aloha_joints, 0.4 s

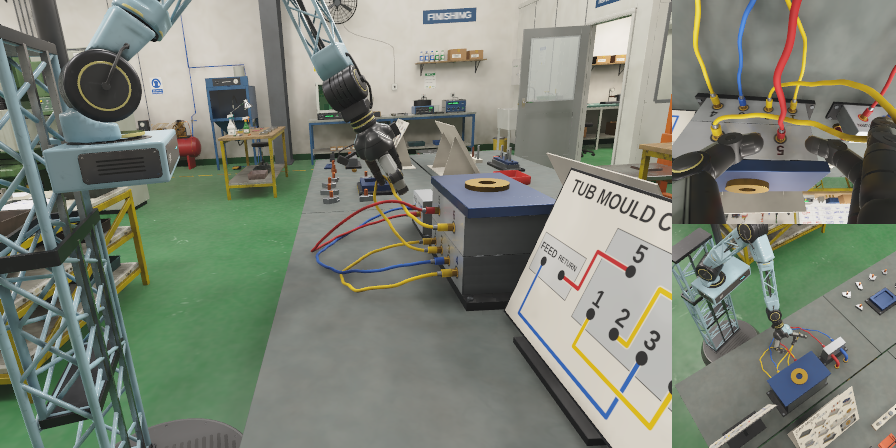R joints -20 37 -25 126 -51 -12 -21, 704 -35 217, 46 -7 -89, 23 97 4, 51, tips 0 -37 161, 30 115 165, 0 36 164, -30 125 157. Torso joints 700. Camera 260 -1000 457, 26 92 -30, 96 -29 -5
[-0.341, 0.642, -0.434, 2.192, -0.889, -0.208, -0.360, 0.33, 0.000, -0.037, 0.161, 0.030, 0.115, 0.165, 0.000, 0.036, 0.164, -0.030, 0.125, 0.157, 0.700]

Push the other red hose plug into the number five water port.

[-0.287, 0.472, -0.321, 2.302, -0.960, -0.105, -0.311, 0.39, 0.000, -0.041, 0.166, 0.030, 0.136, 0.143, 0.000, 0.041, 0.169, -0.030, 0.125, 0.157, 0.701]
